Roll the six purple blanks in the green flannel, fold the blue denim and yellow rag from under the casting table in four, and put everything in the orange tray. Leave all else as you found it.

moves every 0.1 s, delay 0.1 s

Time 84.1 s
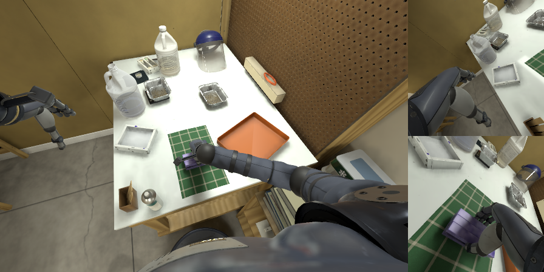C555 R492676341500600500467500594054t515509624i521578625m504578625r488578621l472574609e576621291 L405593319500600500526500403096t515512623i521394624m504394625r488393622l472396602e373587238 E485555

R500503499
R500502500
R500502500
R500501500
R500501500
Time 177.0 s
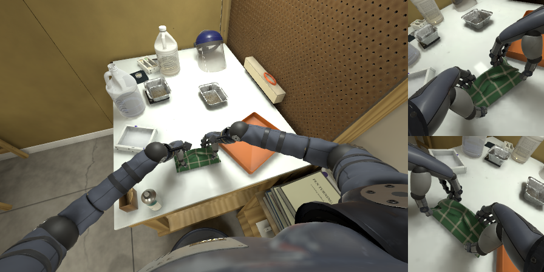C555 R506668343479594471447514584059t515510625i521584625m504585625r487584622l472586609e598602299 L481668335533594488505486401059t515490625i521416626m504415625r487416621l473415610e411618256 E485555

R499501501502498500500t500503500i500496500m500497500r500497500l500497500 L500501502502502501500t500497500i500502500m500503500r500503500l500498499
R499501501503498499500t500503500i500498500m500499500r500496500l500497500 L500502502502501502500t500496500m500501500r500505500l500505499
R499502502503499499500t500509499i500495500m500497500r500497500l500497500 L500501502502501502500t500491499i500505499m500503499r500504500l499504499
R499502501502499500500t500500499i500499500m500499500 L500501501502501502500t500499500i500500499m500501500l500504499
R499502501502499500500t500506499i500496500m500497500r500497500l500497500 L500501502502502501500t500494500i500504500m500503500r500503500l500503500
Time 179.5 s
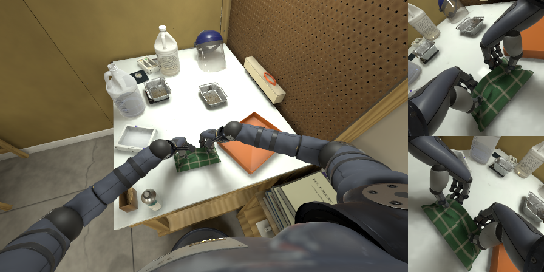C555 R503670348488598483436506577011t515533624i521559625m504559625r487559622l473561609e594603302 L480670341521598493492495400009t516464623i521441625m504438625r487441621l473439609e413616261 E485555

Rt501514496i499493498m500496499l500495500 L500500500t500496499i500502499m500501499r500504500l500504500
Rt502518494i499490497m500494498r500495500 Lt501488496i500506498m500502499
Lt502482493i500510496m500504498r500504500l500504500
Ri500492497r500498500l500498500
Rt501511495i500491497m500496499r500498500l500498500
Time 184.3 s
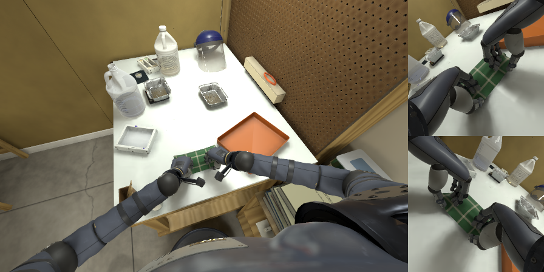C555 R509676331482598499437489577021t515529625i521565625m504565625r487565622l472567609e605608283 L485676323515598510492511401020t515471624i521436625m504436625r487435621l473433609e414625242 E485555

R502501496495502499500t500497500i500503500r500503500l500503500 L501501495495497498500t500503500i500496500m500496500r500496500l500496500
R502501495495503499500t500496500i500503500m500503500r500503500l500504500 L501502495495497498500t500504500
R502501494495503499500t500496500i500503500m500503500r500503500 L501501495495497498500t500504500i500496500m500497500r500497500l500497500
R502501494495503499500i500503500m500503500r500503500l500503500 L501501494495497498500m500497500r500497500l500497500
R502502495495503499500t500498500r500503500l500502500 L502502494496497498500
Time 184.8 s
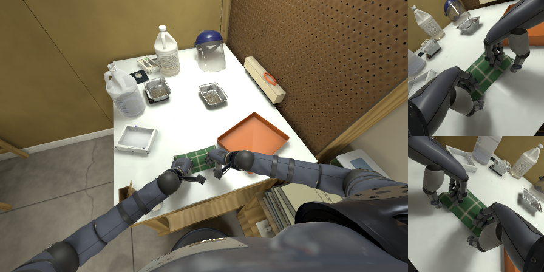C555 R510676328484598491441497580030t515524624i521569625m504569625r487569622l472572609e605608284 L486676320518598502498502400030t515476624i521430625m504431625r487430621l473428609e415625242 E485555

R502503495495503499500i500502500 L502504495496497498500t500501500i500499500
R502505495496502499500t500498500m500501500l500502500 L502505495496498498500t500502500i500499500m500499500r500499500l500499500
R501506495496502500500l500501500 L501506495496498498500e499500500
R501506495496502500500 L501506495497498497500e499500499
R501506496 L501505496e500500498
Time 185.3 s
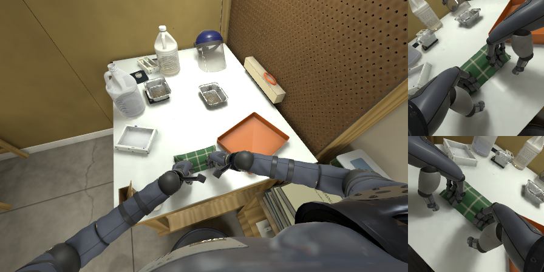C555 R511679325484597484444505583034t515522624i521571625m504571625r487571622l472574609e605609283 L487679317522597496502495400034t515478624i521429625m504429625r487428621l473426609e415626241 E485555

R501505497499501500500 L501505497
R500504498 L500504498
R500503498 L501504498
R501502496 L501503496
R502501494 L502501494
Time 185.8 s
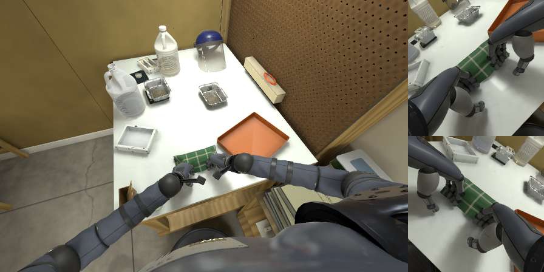C555 R511681323484597483445505583034t515522624i521571625m504571625r487571622l472574609e605609282 L488681316523597496502495400034t515478624i521429625m504429625r487428621l473426609e416626240 E485555

R503500493 L502500493
R503500493 L502499493
R502500494 L502500493
R501500494 L502500494
R501500496 L501500496
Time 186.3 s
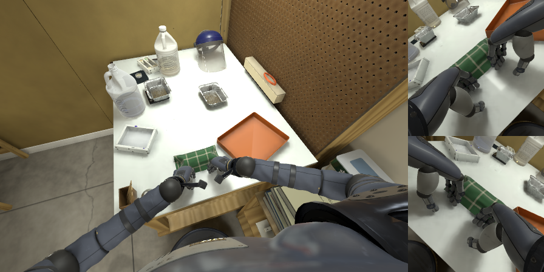C555 R513681320484597483445505583034t515522624i521571625m504571625r487571622l472574609e606609280 L489681312523597496502495400034t515478624i521429625m504429625r487428621l473426609e416627238 E485555

hold
hold
hold
R500494500t500497500i500504500m500504500r500504500l500504500 L500494500t500503500i500496500m500496500r500496500l500496500
R501486499t500496500 L500486499t500504500i500495500m500495500r500495500l500495500
R501478498t500490500i500510500m500510500r500510500l501508500 L501478498t500510500i500490500m500490500r500490500l500490500
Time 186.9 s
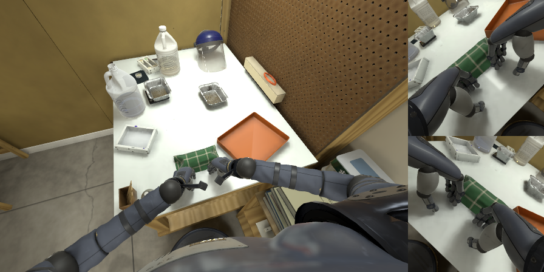C555 R513680319484597483445505583037t515521624i521573625m504573625r487573622l472576609e607608280 L489679312523597496502495400037t515479624i521427625m504427625r487427622l473425609e415627237 E485555

R501472497t501497500i500503500m500503500r500503500l500503500e509488507 L501472497t501504500i500497500m500497500r500497500l500497500
R500467498501500499500t501491500i500509500m500509500r500509500l501506500 L500467498500499502500t501509500i500492500m500492500r500492500l500493500e496497509
R500465499502502498500l500505500 L499464499500499503500
R501464500502503498500t500494500i500505500m500505500 L497462500501499503500t500505500l500495500
R501465500503503498500l500503500 L495462499501499504500
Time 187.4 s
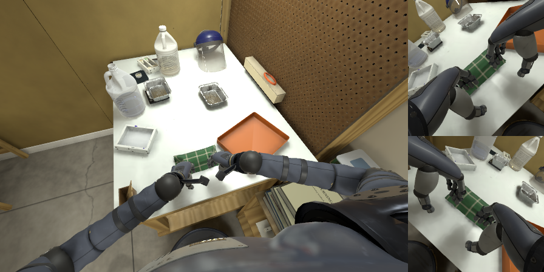C555 R513663318485598486447504585058t515511624i521584625m504584626r487584622l473585610e611603283 L488663311520598497504496400058t515490624i521417625m504417625r487416622l472414609e414625241 E485555

R501466500503503497500 L492463498501499505500
R502466500503503497500 L490464497501500505500
R503465501504503497500 L487465498501500504500e494492514
R503465501504503497500 L485465498501499504500
R502466502503503497500 L483467497501499505500
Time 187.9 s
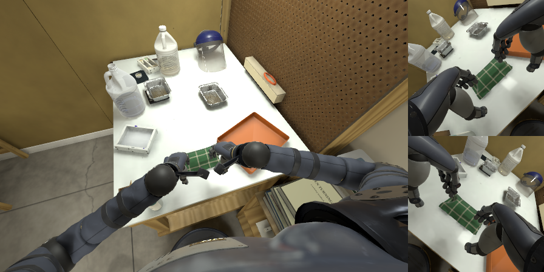C555 R515644319490599493452501588060t515509624i521584625m504584626r487585622l473587610e611600286 L483643310512599499505499400059t515490624i521416625m504416625r487415622l472413609e412622247 E485555

R502468502502503497500 L481469497501499505500
R502472502502502497500 L478471497500498503500
R501477503501502497500 L475473497499498502500
R501480504501502497500 L472476497499498503500
R501480505501502498500 L470478497e480487501
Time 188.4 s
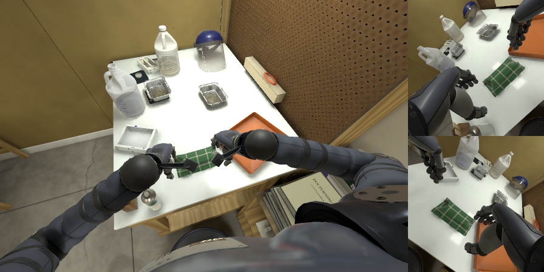C555 R516629321495600497456500590060t515509624i521584625m504584626r487585622l473587610e608599292 L471627308506600500508500400059t515490624i521416625m504416625r487415622l472413609e406618251 E485555

R501481505501501498500 L468480497500499502500e477485498
R501482506501501498500 L467482497500498502500e477486494
R501483506500502498500 L466484497500498502500
R501483506500502498500 L466486496499499502500
R500485506e494494512 L467488497499499502500
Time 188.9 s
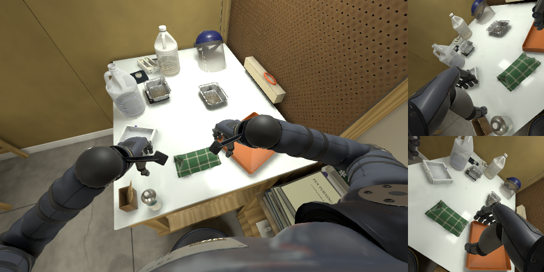C555 R517619324498600499459500591060t515509624i521584625m504584626r487585622l473587610e604597298 L453617306502600500511500401059t515490624i521416625m504416625r487415622l472413609e393610247 E485555

R500487505501501499500e496493510 L470491497500499502500
R501490504501501499500e497496507 L477494498
R501493502 L484496498500499501500
R501496501 L492498499
hold
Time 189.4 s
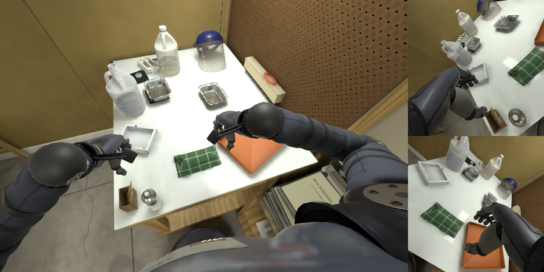C555 R517614326499600500460500592060t515509624i521584625m504584626r487585622l473587610e603595302 L441614305500600500513500401059t515490624i521416625m504416625r487415622l472413609e386605241 E485555

hold
L500500500
E502498
E517485
E541465
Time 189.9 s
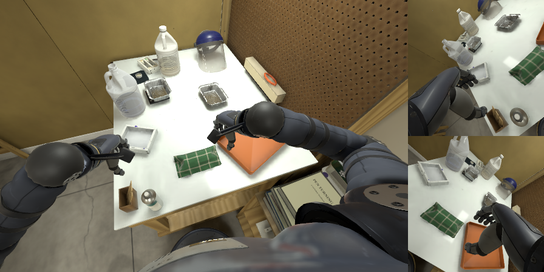C554 R519614326499600500462500592060t515509624i521584625m504584626r487585622l473587610e604595300 L442614306500600500511500401059t515490624i521416625m504416625r487415622l472413609e386605242 E486554

E559449
E557450
hold
hold
hold
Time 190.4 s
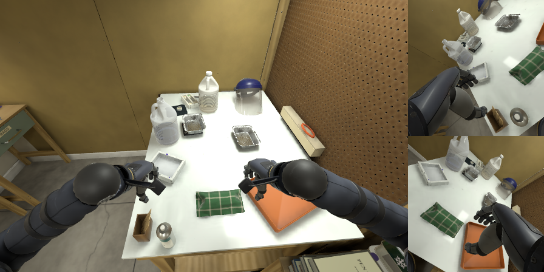C543 R541618317499600500484500599060t515509624i521584625m504584626r487585622l473587610e617600272 L461618315500600500488500401059t515490624i521416625m504416625r487415622l472413609e392610267 E500542

hold
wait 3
B500500501
B500500505
B500500511
R500500500 B500500518
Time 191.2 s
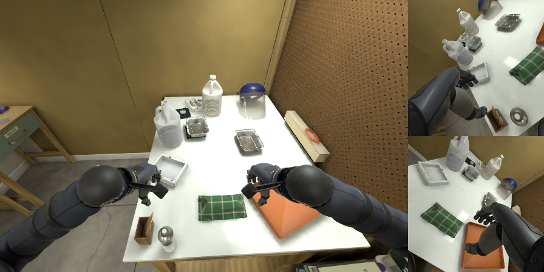C542 R541618316499600500485500599060t515509624i521584625m504584626r487585622l473587610e617600271 L461618316500600500487500401059t515490624i521416625m504416625r487415622l472413609e392610267 E500542

B500500525
R499500500500500499500 B500500532
B500500538
L499500500 B500500544
B500500549
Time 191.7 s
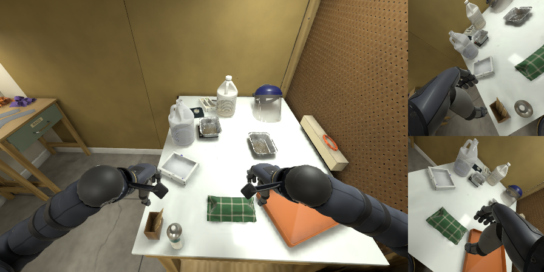C542 R541618316500600500485500599060t515509624i521584625m504584626r487585622l473587610e616600273 L461618316500600500487500401059t515490624i521416625m504416625r487415622l472413609e391610265 E500542

B500500554
R499500500 B500500559
L499500499 B500500564
B500500569
B500500573
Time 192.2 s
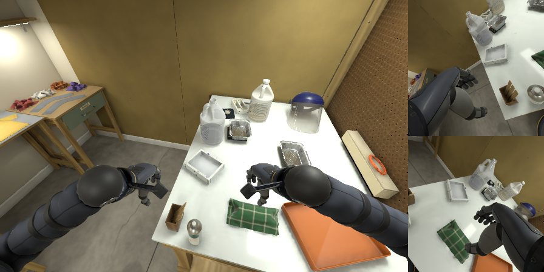C542 R541618316500600500485500599060t515509624i521584625m504584626r487585622l473587610e615600274 L461618316500600500487500401059t515490624i521416625m504416625r487415622l472413609e390610264 E500542

B500500576
B500500578
B500500581
R499499500 B500500584
B500500585
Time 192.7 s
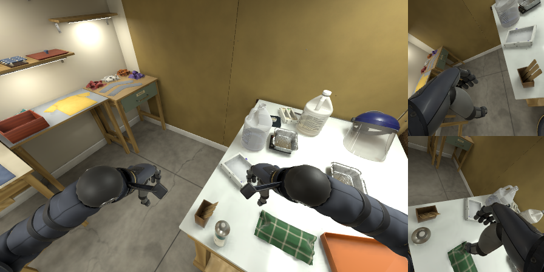C542 R541618316500600500485500599060t515509624i521584625m504584626r487585622l473587610e615600275 L461618316500600500487500401059t515490624i521416625m504416625r487415622l472413609e390610263 E500542

L499500500 B500500586
B500500586
B500500587
B500500586
B500500585
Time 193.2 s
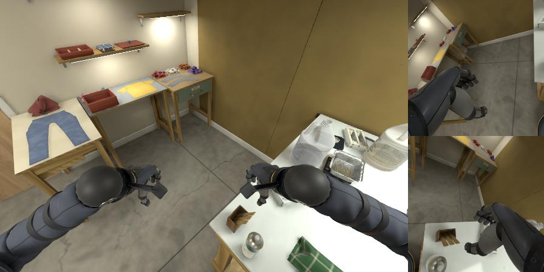C542 R541618316500600500485500599060t515509624i521584625m504584626r487585622l473587610e615600275 L461618316500600500487500401059t515490624i521416625m504416625r487415622l472413609e390610263 E500542

B500500583
B500500581
B500500578
B500500575
R501500499 B500500571
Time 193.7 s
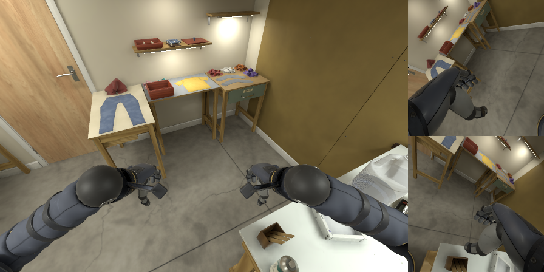C542 R541618316500600500485500599060t515509624i521584625m504584626r487585622l473587610e615600275 L461618316500600500487500401059t515490624i521416625m504416625r487415622l472413609e390610264 E500542

B500500567
B500500562
B500500557
L501500500 B500500552
B500500547
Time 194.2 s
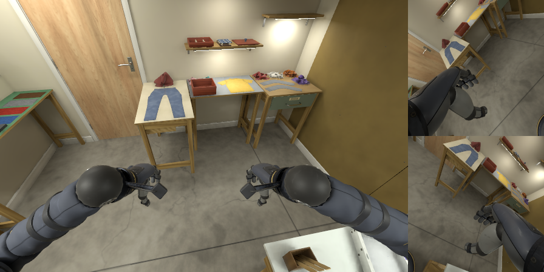C542 R541618316500600500485500599060t515509624i521584625m504584626r487585622l473587610e616600274 L461618316500600500487500401059t515490624i521416625m504416625r487415622l472413609e391610265 E500542

B500500541
B500500535
R501500500 B500500529
B500500522
B500500515
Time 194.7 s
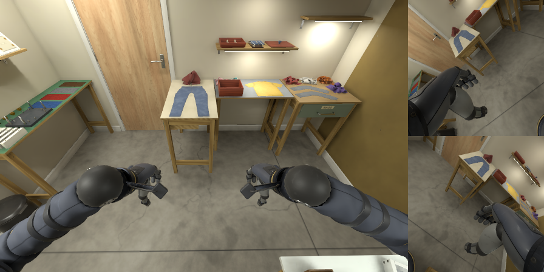C542 R541618316500600500485500599060t515509624i521584625m504584626r487585622l473587610e617600272 L461618316500600500487500401059t515490624i521416625m504416625r487415622l472413609e392610266 E500542

R501500499 L502499500 B500500509
B501500503
L501500500 B507500500
B516500499
B526500500
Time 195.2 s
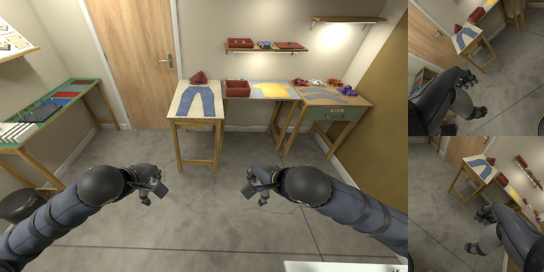C542 R541618317500600500485500599060t515509624i521584625m504584626r487585622l473587610e617600274 L461618316500600500487500401059t515490624i521416625m504416625r487415622l472413609e392610270 E500542

B536500500
B544500500
B551500499
B557500499
B563500500
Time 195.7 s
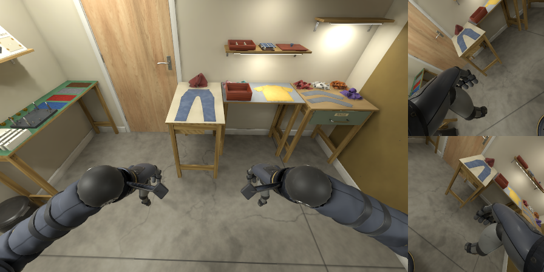C542 R541618316500600500485500599060t515509624i521584625m504584626r487585622l473587610e617600275 L461618316500600500487500401059t515490624i521416625m504416625r487415622l472413609e392610271 E500542

B567500500
B569500500
B570500500
B570500500
B568500499
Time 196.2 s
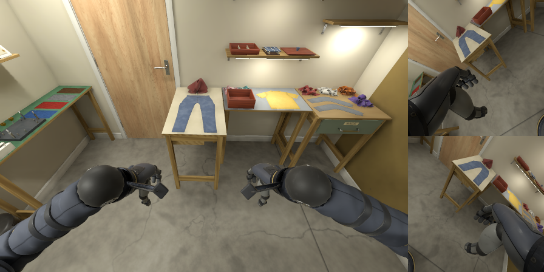C542 R541618316500600500485500599060t515509624i521584625m504584626r487585622l473587610e617600274 L461618316500600500487500401059t515490624i521416625m504416625r487415622l472413609e392610271 E500542

B564500499
B560500500
B555500500
B548500500
B540500500
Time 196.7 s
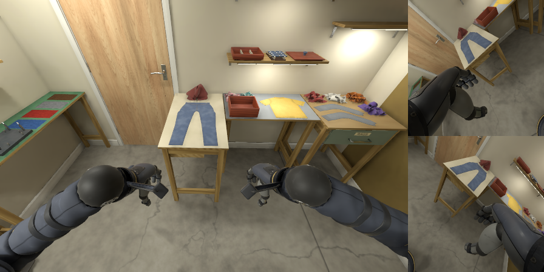C542 R541618316500600500485500599060t515509624i521584625m504584626r487585622l473587610e617600273 L461618316500600500487500401059t515490624i521416625m504416625r487415622l472413609e392610269 E500542

B531500500
B521500500
B512500500
hold
hold
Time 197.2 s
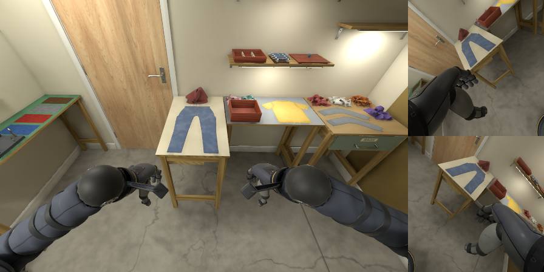C542 R541618316500600500485500599060t515509624i521584625m504584626r487585622l473587610e617600270 L461618316500600500487499401059t515490624i521416625m504416625r487415622l472413609e392610267 E500542

hold
hold
hold
hold
hold
